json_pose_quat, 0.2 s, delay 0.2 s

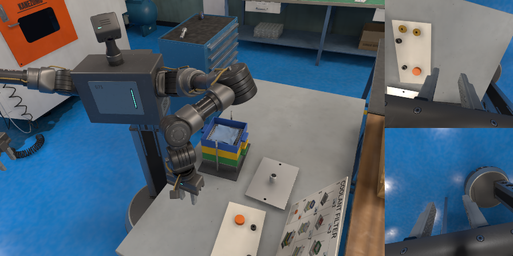R 414 -407 291, 0 0 -100, -100 -1 0, 49. L 498 361 277, 0 0 -100, -35 -94 0, 35. Base. Camera 1025 537 1041, -74 -19 -64, -17 98 -9
{"right": {"position": [0.414, -0.407, 0.291], "rotation": [0.001, -0.709, 0.705, 0.001], "gripper": 0.049}, "left": {"position": [0.498, 0.361, 0.277], "rotation": [0.000, 0.984, -0.176, -0.002], "gripper": 0.035}, "base": [0.000, 0.000, 0.000]}

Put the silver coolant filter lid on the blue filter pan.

{"right": {"position": [0.414, -0.406, 0.291]}, "base": [0.000, 0.000, 0.213]}
